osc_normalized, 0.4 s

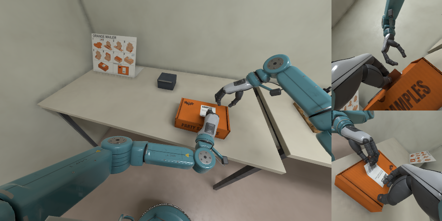R 602 -251 124, -1 0 -100, 21 98 0, 34, tips 15 22 124, 21 71 126, 4 71 125. L 528 -170 95, 80 -18 -57, -55 18 -82, 0, tips 13 -44 123, 18 -54 124, 3 -54 125. Base. Head 5 47. Camera 181 7 501, 68 6 -73, 9 -100 0

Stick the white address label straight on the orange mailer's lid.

[0.040, 0.379, -0.089, 0.000, 0.000, 0.000, 0.27, -0.001, -0.007, -0.003, 0.000, 0.006, 0.000, 0.000, 0.000, 0.000, 0.009, 0.002, -0.001, 0.000, 0.000, 0.000, 1.00, 0.000, 0.000, 0.000, 0.000, 0.000, 0.000, 0.000, 0.000, 0.000, 0.000, 0.000, 0.000, 0.000, 0.000]
